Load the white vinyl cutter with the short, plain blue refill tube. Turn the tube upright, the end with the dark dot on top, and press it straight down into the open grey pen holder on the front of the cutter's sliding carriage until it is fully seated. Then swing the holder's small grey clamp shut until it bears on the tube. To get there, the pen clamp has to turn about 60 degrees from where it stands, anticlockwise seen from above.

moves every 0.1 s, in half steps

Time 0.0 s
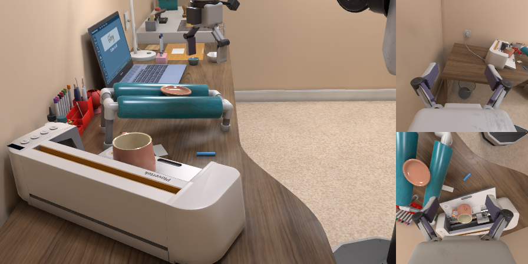C526 R504569497500600500568500426096e536486564 L605567320400507500499490600096e702499336

R501498502500500500497 L502498500
R504506501504492501500
R504516499510478502490
R507530496517460506500
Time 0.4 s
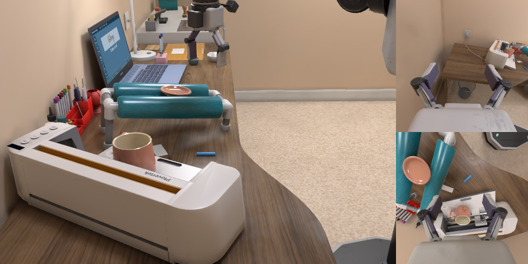C526 R504571497499600504574504433086e535483561 L605567320400507500499490600096e702499336

R510540494524446510493
R512548493530434512500
R511554490534424513492
R511556490534422511500
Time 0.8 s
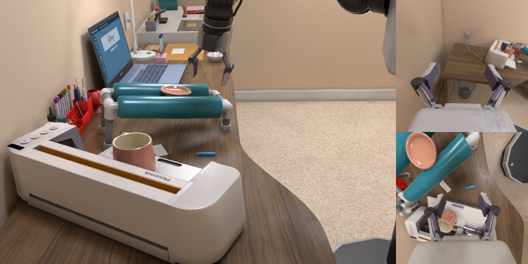C526 R506580496487597520593519470071e532473538 L605567320400507500499490600096e702499336

R511558490534422511493 L501498502
R511558490534420513500
R511558488534420513492
R511558488534420513500
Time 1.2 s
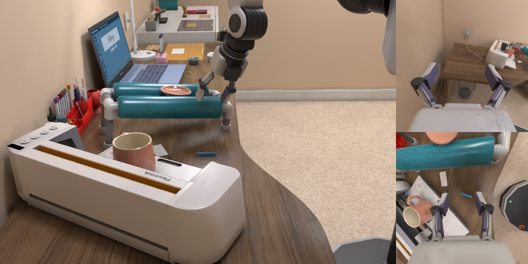C526 R508592493465589531592526529056e529472509 L605567320400507500499490600096e702499336

R511558488534422511493
R509558488534422511500
R509558488534420513493
R510558486532422512500
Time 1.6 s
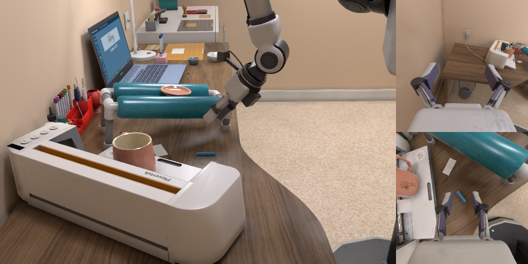C526 R510606490440576524554517582042e525486484 L605567320400507500499490600096e702499336

R510556486530426512497
R507548489527436509500
R506534493521452507500
R503520497513470505500
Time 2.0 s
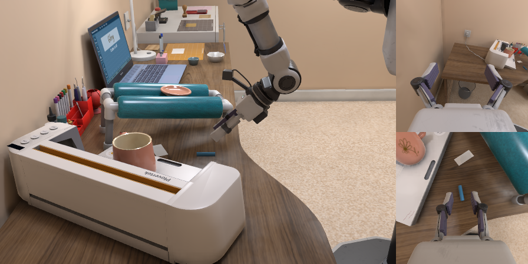C526 R512615487429569511517502598039e521504475 L605567320400507500499490600096e702499336

R502512500507482504500
R500506502503490503500
R500502502
R500500502500498500500
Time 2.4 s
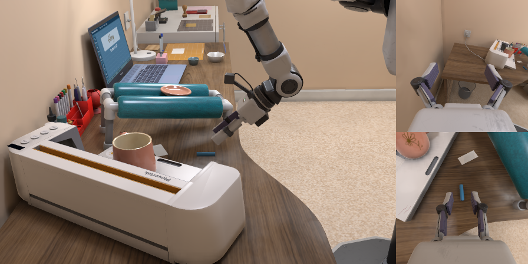C526 R512616487427568508511500599039e520508474 L605567320400507500499490600096e702499336

R501500502
hold
hold
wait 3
R499498504
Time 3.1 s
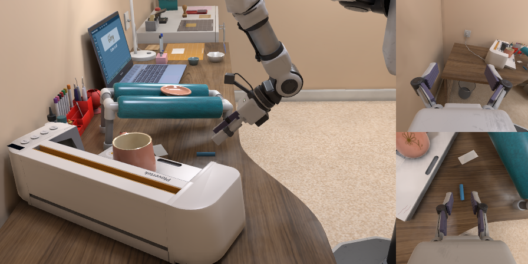C526 R512616487427568508511500599039e520508474 L605567320400507500499490600096e702499336

hold
hold
R501500502
hold
R501500502500500500495
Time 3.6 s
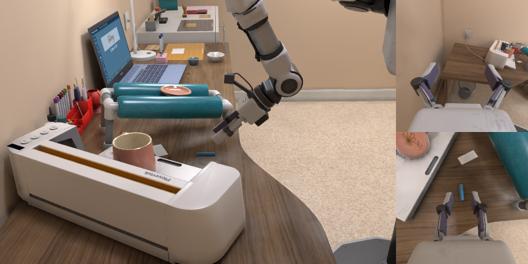C526 R512616487427568508511500599039e520508475 L605567320400507500499490600096e702499336

R497514503
R489534503500502500490
R485546502
R485544502500502500497
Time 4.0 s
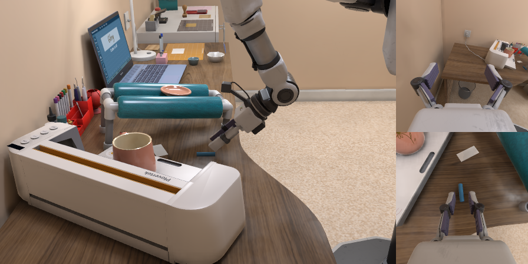C526 R510621488427568509512500599029e519513474 L605567320400507500499490600096e702499336

R491536502
R495528503
R500518502
hold
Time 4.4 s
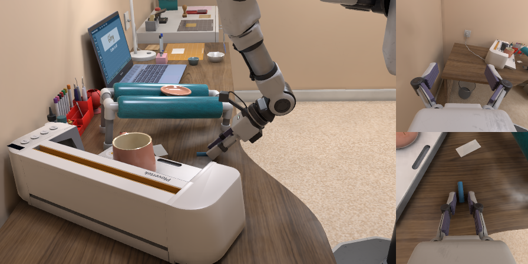C526 R508628488427568509512500599026e518519473 L605567320400507500499490600096e702499336

hold
R500500502500500500474
hold
hold
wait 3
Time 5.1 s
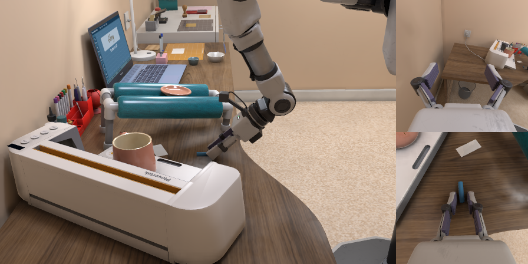C526 R508628487427568509512500599017e519519473 L605567320400507500499490600096e702499336

hold
R501500504
hold
hold
hold
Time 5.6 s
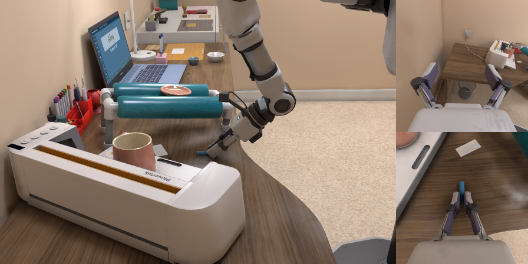C526 R508628488427568509512500599010e518519473 L605567320400507500499490600096e702499336

R499476498488506499500
R497454495476512498500
R494442490458522493500
R493446486444530492500
